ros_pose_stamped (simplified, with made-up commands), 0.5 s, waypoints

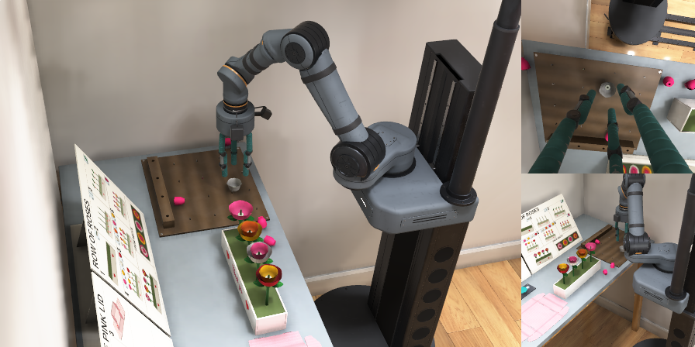R 421 -171 81, -1 1 -100, -77 64 1, 51. Base. Camera 821 1331 1332, -23 -74 -63, -96 27 5
pose: {position: {x: 0.4206, y: -0.1713, z: 0.0808}, orientation: {x: 0.425, y: -0.905, z: -0.006, w: 0.005}}
gripper: {position: 0.0506}
base: {forward: 0.0000, left: 0.0000, turn_left: 0.000}

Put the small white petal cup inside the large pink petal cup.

pose: {position: {x: 0.4211, y: -0.1712, z: 0.0310}, orientation: {x: 0.424, y: -0.905, z: 0.000, w: 0.005}}
base: {forward: 0.0000, left: 0.0001, turn_left: 0.000}
